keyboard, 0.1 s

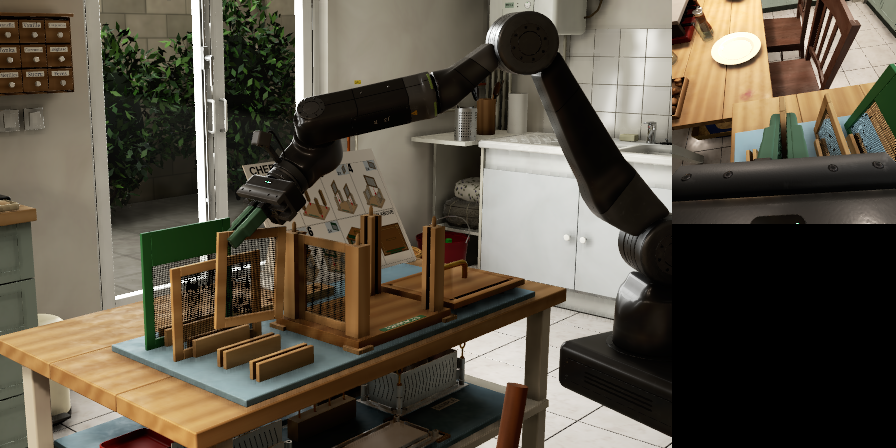R -165 313 1407, -61 59 -53, -66 -1 75, 5. Base. Camera 535, 0 20 98, 100 0 0

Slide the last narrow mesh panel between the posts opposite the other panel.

> d6 r11 w7 k1 e3 j2 x5
